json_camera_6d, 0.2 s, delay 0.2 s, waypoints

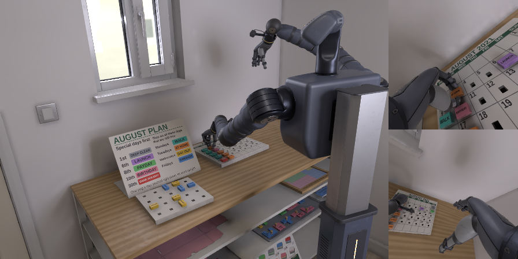R 347 -340 1550, 6 94 34, -29 -31 91, 96, tips 15 -12 123, 21 106 124, 4 106 125, -13 107 122, -28 104 102. L 102 98 1767, 2 92 39, 57 31 -76, 23, tips 15 -28 124, 24 -65 126, 7 -66 125, -10 -43 56, -22 -42 51. Base. Camera 745, -6 -94 -34
{"right": {"position": [0.347, -0.340, 1.550], "rotation": [-0.954, 0.155, -0.256, -0.293, -0.308, 0.905], "gripper": 0.096, "thumb": [0.015, -0.012, 0.123], "index": [0.021, 0.106, 0.124], "middle": [0.004, 0.106, 0.125], "ring": [-0.013, 0.107, 0.122], "little": [-0.028, 0.104, 0.102]}, "left": {"position": [0.102, 0.098, 1.767], "rotation": [0.818, -0.242, 0.522, 0.574, 0.309, -0.758], "gripper": 0.023, "thumb": [0.015, -0.028, 0.124], "index": [0.024, -0.065, 0.126], "middle": [0.007, -0.066, 0.125], "ring": [-0.010, -0.043, 0.056], "little": [-0.022, -0.042, 0.051]}, "base": [0.000, 0.000, 0.000]}

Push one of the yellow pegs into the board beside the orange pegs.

{"right": {"position": [0.347, -0.340, 1.549], "rotation": [-0.954, 0.155, -0.256, -0.293, -0.308, 0.905], "gripper": 0.096, "thumb": [0.015, -0.012, 0.123], "index": [0.021, 0.106, 0.124], "middle": [0.004, 0.106, 0.125], "ring": [-0.013, 0.107, 0.122], "little": [-0.028, 0.104, 0.102]}, "left": {"position": [0.105, 0.073, 1.743], "rotation": [0.813, -0.244, 0.529, 0.582, 0.308, -0.753], "gripper": 0.030, "thumb": [0.015, -0.024, 0.124], "index": [0.024, -0.070, 0.126], "middle": [0.007, -0.069, 0.125], "ring": [-0.010, -0.040, 0.064], "little": [-0.021, -0.039, 0.058]}, "base": [0.000, 0.000, 0.000]}
